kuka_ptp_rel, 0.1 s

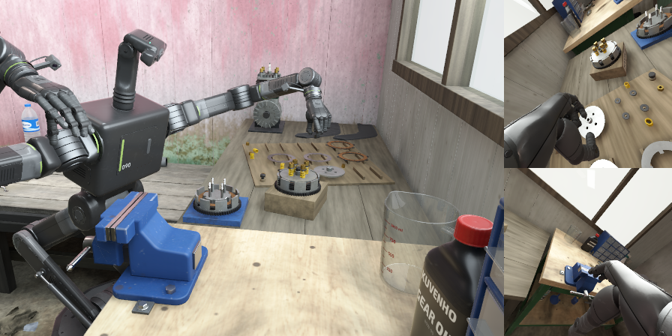R joints 140 91 -52 126 -80 103 -144, 329 -376 303, 35 0 -94, 94 1 35, 96, tips 15 -12 123, 21 106 124, 4 106 125, -13 107 122, -28 104 102. L joints 128 73 -95 74 117 -82 -43, 537 464 132, 0 -1 -100, -70 72 -1, 17, tips 17 -24 106, 17 -70 108, 7 -43 74, -10 -40 66, -21 -39 60. Torso joints 125. Base. Camera 1056 -906 541, -46 82 -34, 87 50 2

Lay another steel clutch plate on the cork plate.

L: PTP_REL {A1 -1.66, A2 -1.91, A3 -0.70, A4 -6.89, A5 1.94, A6 -2.30, A7 -7.55}
L: GRIP(17.2)
